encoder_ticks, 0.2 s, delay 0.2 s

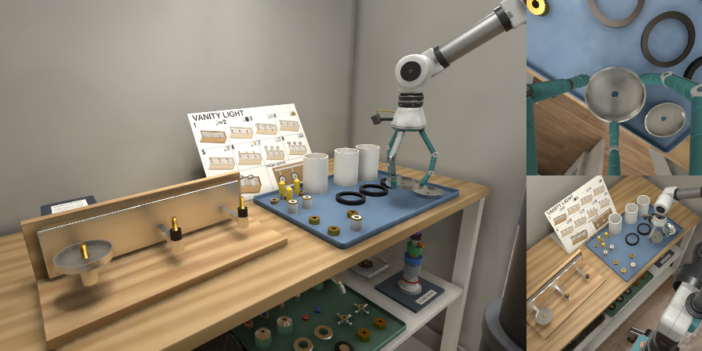R joints 82 90 -115 96 -94 57 -78, 338 -524 77, 0 0 -100, -9 -100 0, 80, tips 0 -45 199, 41 24 199, -41 24 199. Torso joints 515. Base. Camera 36 349 369, 66 -69 -30, -73 -68 -3
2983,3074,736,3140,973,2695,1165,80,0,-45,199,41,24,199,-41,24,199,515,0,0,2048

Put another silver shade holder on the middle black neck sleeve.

3020,3015,812,3264,934,2821,1415,65,0,-32,197,22,13,196,-23,13,196,515,0,0,2048
